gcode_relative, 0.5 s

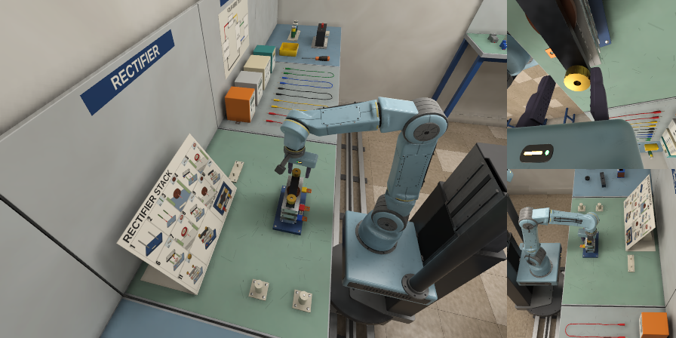R 444 13 1030, 0 0 -100, 99 -14 0, 50. Base. Camera 414 634 1684, 18 -66 -73, -97 -24 -3

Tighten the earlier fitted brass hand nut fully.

G91 G1 X-3.6 Y-0.2 Z38.7 A0.0 B0.0 C0.0 S49.8
